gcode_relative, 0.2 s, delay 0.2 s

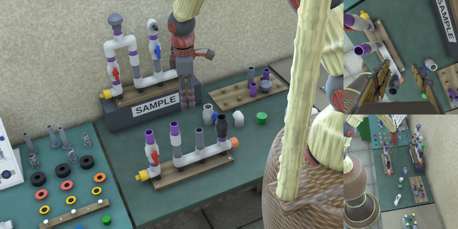R 508 220 248, -1 0 -100, 93 -37 -1, 55. Base. Camera -493 565 1087, 73 -21 -65, -34 -94 -9

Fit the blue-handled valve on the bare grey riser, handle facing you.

G91 G1 X27.5 Y-28.0 Z-22.0 A-0.1 B0.0 C-1.3 S54.5
